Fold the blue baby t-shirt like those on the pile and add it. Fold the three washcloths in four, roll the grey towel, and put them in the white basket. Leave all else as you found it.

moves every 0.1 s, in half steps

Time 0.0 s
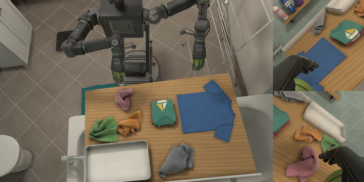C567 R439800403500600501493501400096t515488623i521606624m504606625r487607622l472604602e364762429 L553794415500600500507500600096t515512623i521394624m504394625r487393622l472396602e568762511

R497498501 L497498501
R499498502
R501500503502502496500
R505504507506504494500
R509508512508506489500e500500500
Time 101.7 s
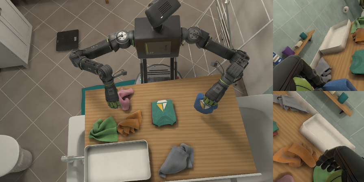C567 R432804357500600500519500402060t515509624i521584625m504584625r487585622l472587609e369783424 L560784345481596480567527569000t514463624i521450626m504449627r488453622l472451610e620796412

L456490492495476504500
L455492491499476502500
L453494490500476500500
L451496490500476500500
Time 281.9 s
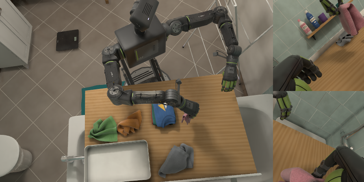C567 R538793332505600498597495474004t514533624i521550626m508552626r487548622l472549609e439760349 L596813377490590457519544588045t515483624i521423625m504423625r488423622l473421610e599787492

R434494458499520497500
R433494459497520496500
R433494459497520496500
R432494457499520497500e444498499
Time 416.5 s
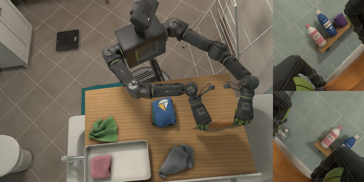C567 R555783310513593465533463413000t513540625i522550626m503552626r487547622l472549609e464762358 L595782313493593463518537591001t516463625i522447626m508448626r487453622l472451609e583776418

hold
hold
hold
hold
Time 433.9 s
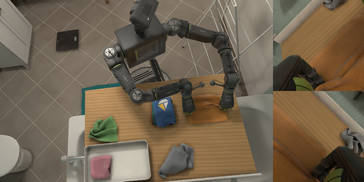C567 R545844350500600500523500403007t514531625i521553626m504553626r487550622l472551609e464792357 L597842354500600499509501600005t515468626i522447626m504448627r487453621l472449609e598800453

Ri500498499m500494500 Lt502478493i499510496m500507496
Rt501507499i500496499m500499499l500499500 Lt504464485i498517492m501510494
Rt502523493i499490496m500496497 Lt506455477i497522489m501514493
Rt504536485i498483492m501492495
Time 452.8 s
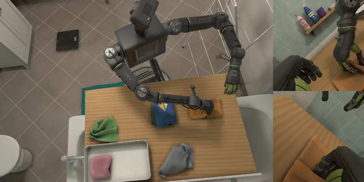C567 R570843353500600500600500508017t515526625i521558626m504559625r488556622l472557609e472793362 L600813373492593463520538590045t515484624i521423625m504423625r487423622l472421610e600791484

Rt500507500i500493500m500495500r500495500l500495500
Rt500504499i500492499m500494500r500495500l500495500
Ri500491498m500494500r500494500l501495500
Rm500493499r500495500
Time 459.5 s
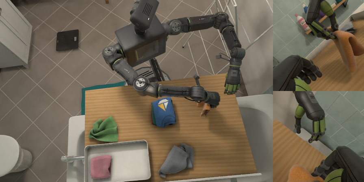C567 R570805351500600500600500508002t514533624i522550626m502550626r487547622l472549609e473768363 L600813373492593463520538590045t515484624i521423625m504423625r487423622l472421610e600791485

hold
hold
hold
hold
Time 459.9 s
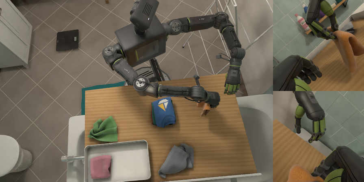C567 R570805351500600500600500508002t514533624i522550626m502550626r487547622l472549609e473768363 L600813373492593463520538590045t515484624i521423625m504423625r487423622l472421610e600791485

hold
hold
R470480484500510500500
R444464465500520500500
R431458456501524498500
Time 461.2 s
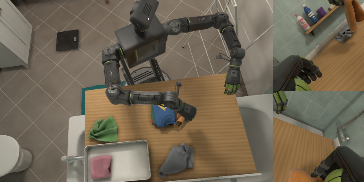C567 R532792327499600501593501464002t513533624i522550626m502550626r487548622l472549609e436757349 L600813373492593463520538590045t515484624i521423625m504423625r487423622l472421610e600791485

R417494455501526503500t507540480e437494495
R416496457501526503500e437494498
R416494454500526500500e439498499
R414494453500526500500e440500502
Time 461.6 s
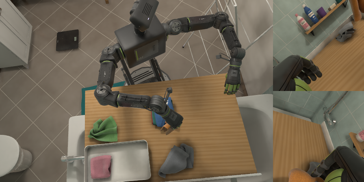C567 R514791317499600501584502446002t513533624i522550626m502550626r487548622l472549609e421756348 L600813373492593463520538590045t515484624i521423625m504423625r487423622l472421610e600790485

R415496456501526503500e445500505
R415496459501526503500e449500506
R416498462501526503500e450498509
R417500464502526501500
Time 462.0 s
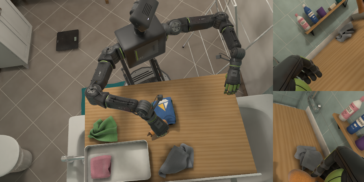C567 R496791307498600502572503430002t513533624i522550626m502550626r487548622l472549609e408756350 L600813373492593463520538590045t515484624i521423625m504423625r487423622l472421610e600791485

R417502469504526502500
R416506471504526502500
R417506473502526501500
R416506475504526502500
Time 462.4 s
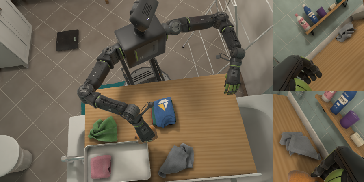C567 R478792301498600505556505417002t512534624i522550626m501550626r487548622l472549609e397758352 L600813373492593463520538590045t515484624i521423625m504423625r487423622l472421610e600791485

R416506475504526502500e460502515
R418506476503526504500e462504516
R419506477501526503500e465506515
R419508477502526501500r500499499e467508514
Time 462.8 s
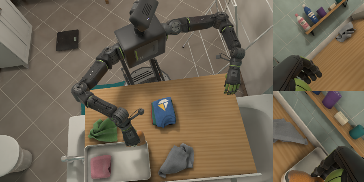C567 R460794295498600507539507408002t512534624i522550626m501550626r487548622l472549609e388760356 L600813373492593463520538590045t515484624i521423625m504423625r487423622l472421610e600791485

R421508478504526502500e469508515
R427512479504526502500e475508512
R434516480504524502500
R444522486504518502500m504487493
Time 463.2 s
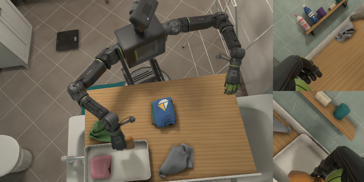C567 R444797290498599510520510403002t512534624i522550626m501551626r487548622l472549609e382762359 L600813373492593463520538590045t515484624i521423625m504423625r487423622l472421610e600791485

R454528489505512503500
R461534493506510501500
R469536495506508501500
R472536496506508501500
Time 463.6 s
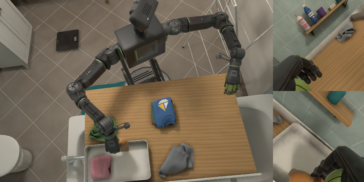C567 R436803288498599514513514402002t512534624i522550626m501550626r487548622l472549609e379765360 L600813373492593463520538590045t515484624i521423625m504423625r487423622l472421610e600791485

R476536498506508501500
R485522499
R495506502500502500500
hold
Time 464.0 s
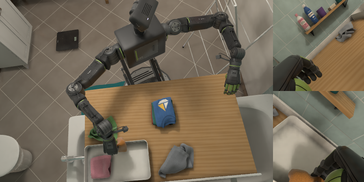C567 R432810288499599517509517402002t512534624i522550626m501550626r487548622l472549609e378767360 L600813373492593463520538591045t515484624i521423625m504423625r487423622l472421610e600791485

hold
hold
hold
hold
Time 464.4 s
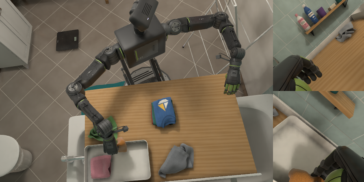C567 R432810288499599517508517402002t512534624i522550626m501550626r487548622l472549609e378767360 L600813373492593463520538591045t515484624i521423625m504423625r487423622l472421610e600791485

hold
hold
hold
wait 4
R497512496503500499500
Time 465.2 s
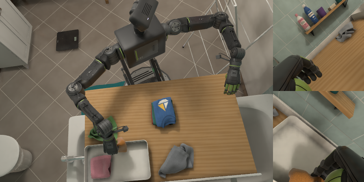C567 R432810288498599517508517402002t512534624i522550626m501551626r487548622l472549609e378767360 L600813373492593463520538591045t515484624i521423625m504423625r487423622l472421610e600791485

R497528494506500501500
R497534489506502501500
R498530487506500501500
R499524481504500500500e521498486
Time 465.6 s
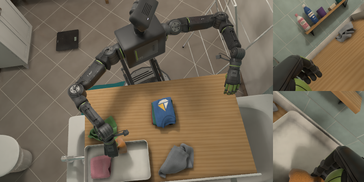C567 R431816285498598521508522403001t512534624i522550626m501550626r487548622l472549609e381769358 L600813373492593463520537591045t515484624i521423625m504423625r487423622l472421610e600791485

R500520475504500500500
R502516471504500500500
R501516469
R501516469
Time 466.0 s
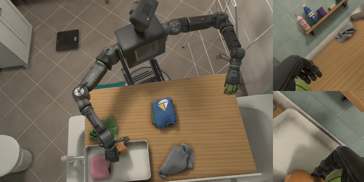C567 R432821279498597525508525403001t512534624i522550626m501550626r487548622l472549609e387769354 L600813373492593463520538591045t515484624i521423625m504423625r487423622l472421610e600791485

R502518471
R502518471
R501518473
R501518473
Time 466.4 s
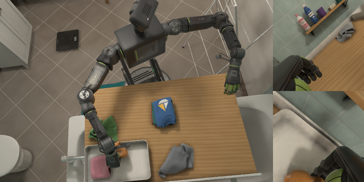C567 R432825273498597525508525403001t512534624i522550626m501550626r487548622l472549609e393772351 L600813373492593463520538590045t515484624i521423625m504423625r487423622l472421610e600791485

R502518476
R501518478498500499500
R500520479496500500500
R500520479493502501500
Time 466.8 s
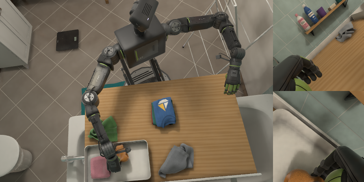C567 R433830267498597523508523403001t512534624i522550626m501550626r487548622l472549609e399775349 L600813373492593463520538591045t515484624i521423625m504423625r487423622l472421610e600791485

R502520480491500500500
R502518480492500498500
R500518479494500499500
R502516480491500500500
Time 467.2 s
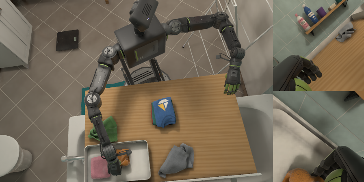C567 R433835261499598518508518402001t512534624i522550626m501551626r487548622l472549609e402778347 L600813373492593463520538590045t515484624i521423625m504423625r487423622l472421610e600791485

R502516480487500500500
R499514481485502499500
R498512483487502500500
R499506490
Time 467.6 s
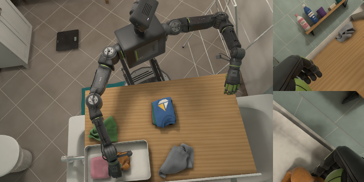C567 R433839257499600508508508401001t512534624i522550626m501551626r487548622l472549609e402780347 L600813373492593463520538590045t515484624i521423625m504423625r487423622l472421610e600791485

hold
R502498501498500499500
hold
hold
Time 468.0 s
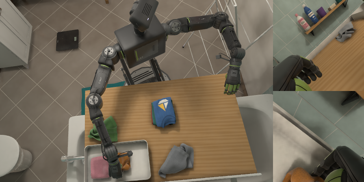C567 R434839256499600507508507401001t511534624i522550626m501551626r487548622l472549609e402780347 L600813373492593463520538590045t515484624i521423625m504423625r487423622l472421610e600791485

Rt508538482
Rt506528489i498486493m503493495r500504500l499505501
Rt504507498i499504499m502508499r500514501l498513501
Rt503491501i499515501m502515499r500516500l499519500
Rt503488501i499517499m502513499r501513499
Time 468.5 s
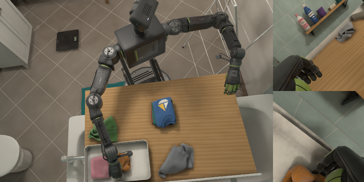C567 R434839256499600507508507401010t513534624i522558626m503560626r487560623l471561610e402780347 L600813373492593463520538590045t515484624i521423625m504423625r487423622l472421610e600791485

Rt503487500i498515498m502513498r501509499l501508499
Rt501494500i499507499m501506499r500506500l501505499
Rt500499500i500501500m500502500
Rl501503500
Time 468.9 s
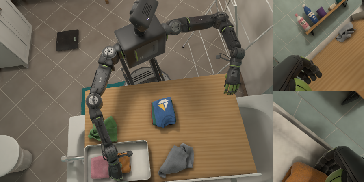C567 R434839256499600507508507401033t515523624i521571625m504571625r487569622l472571609e402780347 L600813373492593463520538590045t515484624i521423625m504423625r487423622l472421610e600791485

Rt500508499i500499500r500498500l501498500
Rt501515497i500496499m500498499r500497500
Rt501517496i500495499m500497499l500497500
Rt501509498i500496499r500498500
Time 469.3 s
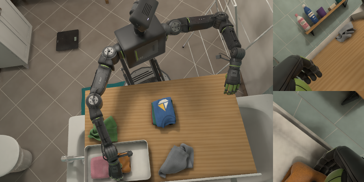C567 R434839256499600507508507401017t516536622i521567624m504568624r487567622l473569609e402780347 L600813373492593463520538590045t515484624i521423625m504423625r487423622l472421610e600791485

R497494501t500500501i500499500r500498500l500498500
R497490501t499496502i500501501r500498500l500498500
R499488502t499496502m500500501r500498500l500498500
R500488504t500497501r500498500l500498500
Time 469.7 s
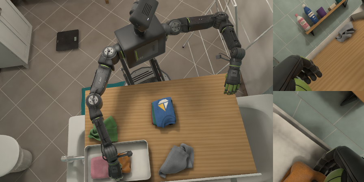C567 R434838256499600507508507401017t515535623i521567625m504567624r487565622l473567609e402780347 L600813373492593463520538591045t515484624i521423625m504423625r487423622l472421610e600791485

R498488504m500499501r500497500l500498500
R499488502l500498500
Rt500499500
Rl500499500
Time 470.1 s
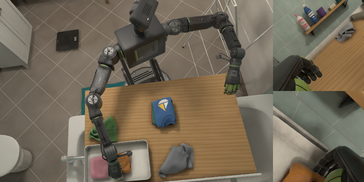C567 R434836256499600507508507401018t515533624i521567625m504566625r487562622l472564609e402779347 L600813373492593463520538590045t515484624i521423625m504423625r487423622l472421610e600791485

hold
Rt500491501i500503500m500503500r500508500l500508500
hold
Ri500502500
R498498504
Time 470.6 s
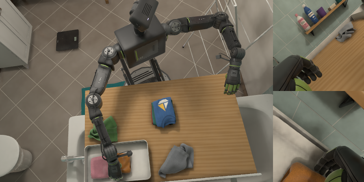C567 R434836256499600507508507401029t515525625i521569625m504569626r487569622l472571609e402779347 L600813373492593463520538590045t515484624i521423625m504423625r487423622l472421610e600791485

hold
hold
R499498502
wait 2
R499474506
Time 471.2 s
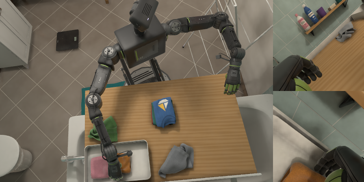C567 R434836256499600507508507401030t515524625i521569625m504569626r487570622l472572609e402779347 L600813373492593463520538591045t515484624i521423625m504423625r487423622l472421610e600791485

R497450510498500499500e486472504
R495440513e482466508
R495446518498500499500
R493452526502500501500
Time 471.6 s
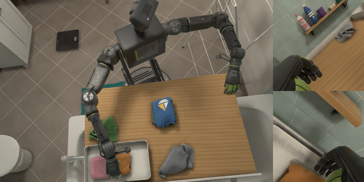C567 R433825258500600505508505400030t515524625i521569625m504569626r487570622l472572609e397773349 L600813373492593463520537591045t515484624i521423625m504423625r487423622l472421610e600791485

R490456531506500501500
R488462539509500500500
R486464543507498499500
R485464544507498499500
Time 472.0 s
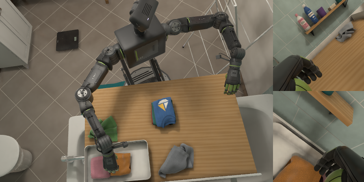C567 R430816268499599511509511401030t515524625i521569625m504569626r487570622l472572609e391769352 L600813373492593463520538590045t515484624i521423625m504423625r487423622l472421610e600791485

R487466541509500500500
R491478525
hold
hold
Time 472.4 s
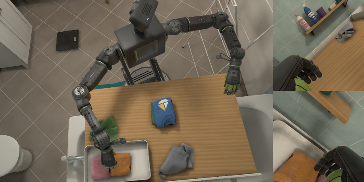C567 R429812272499599514508514401030t515524625i521569625m504569626r487570622l472572609e387767354 L600813373492593463520538590045t515484624i521423625m504423625r487423622l472421610e600791485

hold
R492500536497500501500t500495500i500505500m500506500r500505500l500505500
R484500571494498499500t500492500i500508500m500508500r500508500l500508500e430502542
R478500583492498498500e421506553
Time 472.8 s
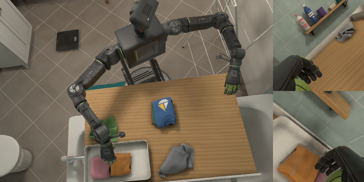C567 R427812281499599511509511401042t515519625i521575625m504575626r487576622l472578609e379768359 L600813373492593463520538590045t515484624i521423625m504423625r487423622l472421610e600791485

R480502583492498498500e431514552
R483506577494498499500e442516548
R485508574493498501500
R484512571493498501500
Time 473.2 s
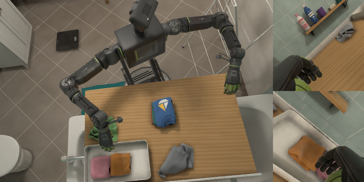C567 R423814298499600504510504401046t515516625i521577625m504577626r487578622l472580609e365771370 L600813373492593463520538591045t515484624i521423625m504423625r487423622l472421610e600791484

R484516568492498498500
R485522565492498498500
R485524562494498499500
R487526557494496499500
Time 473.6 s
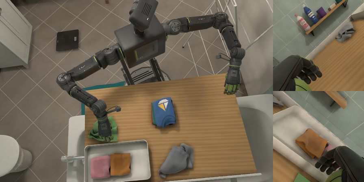C567 R420819311500600498512498401046t515516625i521577625m504577626r487578622l472580609e356778382 L600813373492593463520538590045t515484624i521423625m504423625r487423622l472421610e600791484

R489530551494496499500
R492534541496498500500
R493538530
R496540520
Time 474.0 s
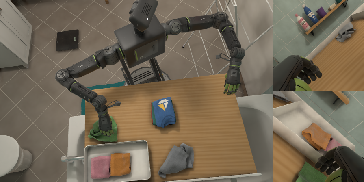C567 R418827319500600495514495401046t515516625i521577625m504577626r487578622l472580609e351782390 L600813373492593463520538590045t515484624i521423625m504423625r487423622l472421610e600791484

R497540514
R499536511
R499532506
R499530502
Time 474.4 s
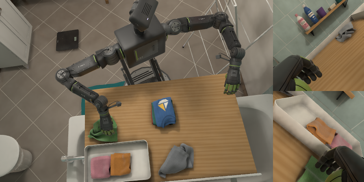C567 R418836321500600495514495401046t515516625i521577625m504577626r487578622l472580609e351782391 L600813373492593463520538590045t515484624i521423625m504423625r487423622l472421610e600791484

R500530500
R500528500
R499526502
R499514502
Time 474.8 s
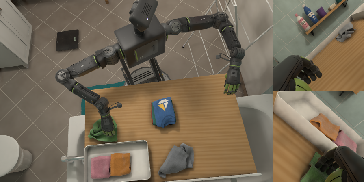C567 R418841321501600495514495401046t515516625i521577625m504577626r487578622l472580609e351782391 L600813373492593463520538590045t515484624i521423625m504423625r487423622l472421610e600791484

hold
hold
R500498500
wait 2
R501498498
hold
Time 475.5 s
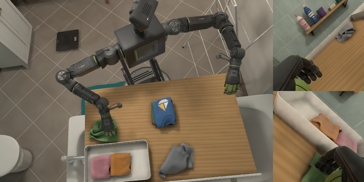C567 R418842321500600495514495401046t515516625i521577625m504577626r487578622l472580609e351782390 L600813373492593463520538590045t515484624i521423625m504423625r487423622l472421610e600791484

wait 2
R498500499t500507500i500495500m500495500r500494500l500495500
R499500497
R501502498i500495500m500495500r500494500l500495500
R501502498t500505500i500495500m500494500r500494500l500495500
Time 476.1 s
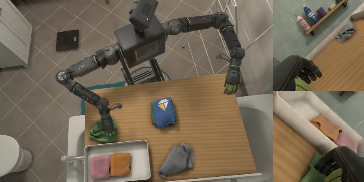C567 R418842321501600495514495401036t515522625i521573625m504573626r487573622l472575609e352782390 L600813373492593463520538590045t515484624i521423625m504423625r487423622l472421610e600791484

R500502496t500504500i500495500m500495500r500494500l500495500
Rt500504500i500495500m500494500r500494500l500495500
R499500497t500505500i500495500m500494500r500494500l500495500
R502500496t500505500i500495500m500494500r500494500l500495500
